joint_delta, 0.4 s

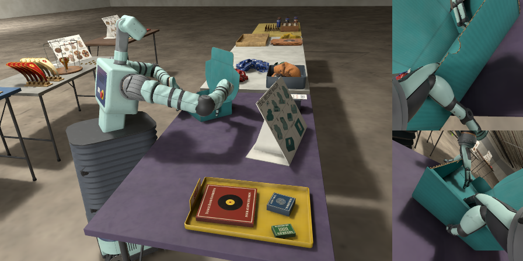R joints 67 60 -53 94 125 -73 -29, 532 -151 27, 0 3 -100, 4 100 3, 34, tips 13 19 104, 18 65 105, 4 66 105. L joints 77 43 -75 125 64 -102 117, 456 33 3, 1 0 -100, -97 25 -1, 81, tips 13 31 89, 17 -111 90, 3 -110 91. Torso joints 153. Base. Camera -257 -1576 698, 38 82 -43, 89 -45 -6

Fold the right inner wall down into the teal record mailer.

R492506512498518500483477t500507499i500492499m500494499 L497499498498495503499500t500500500m500500500 B500500500
